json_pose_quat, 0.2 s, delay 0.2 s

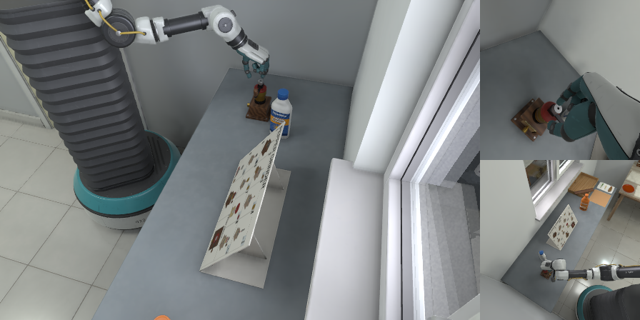R 561 -363 166, -1 0 -100, 93 -36 -1, 18, tips 15 23 125, 15 69 126, 6 43 74, -10 40 66, -21 39 59. Base. Camera 184 -1305 873, 21 63 -75, 94 -33 -2
{"arm": {"position": [0.561, -0.363, 0.166], "rotation": [0.003, -0.825, -0.565, 0.002], "gripper": 0.018, "thumb": [0.015, 0.023, 0.125], "index": [0.015, 0.069, 0.126], "middle": [0.006, 0.043, 0.074], "ring": [-0.010, 0.040, 0.066], "little": [-0.021, 0.039, 0.059]}, "base": [0.000, 0.000, 0.000]}

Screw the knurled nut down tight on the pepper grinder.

{"arm": {"position": [0.575, -0.379, 0.150], "rotation": [0.002, -0.825, -0.565, 0.002], "gripper": 0.015, "thumb": [0.015, 0.025, 0.125], "index": [0.015, 0.068, 0.126], "middle": [0.007, 0.044, 0.074]}}
